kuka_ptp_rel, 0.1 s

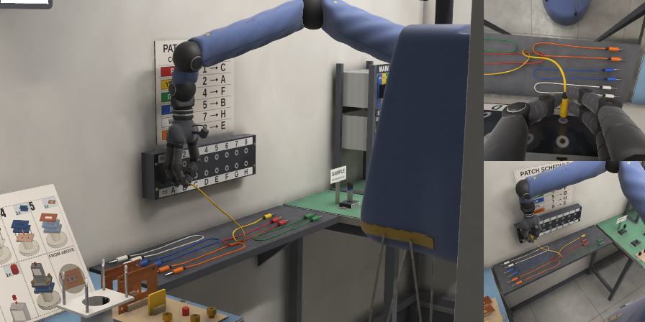R joints 112 12 -117 91 -68 21 77, 805 32 1028, -1 0 -100, -1 100 0, 6, tips 0 -15 175, 15 12 178, -15 15 177. Torso joints 724. Base. Camera -635 1636 1481, 60 -78 -18, -79 -61 0

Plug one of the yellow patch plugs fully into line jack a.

PTP_REL {A1 0.01, A2 -0.06, A3 -0.02, A4 -0.22, A5 -0.04, A6 0.11, A7 -0.16}
GRIP(0.0)
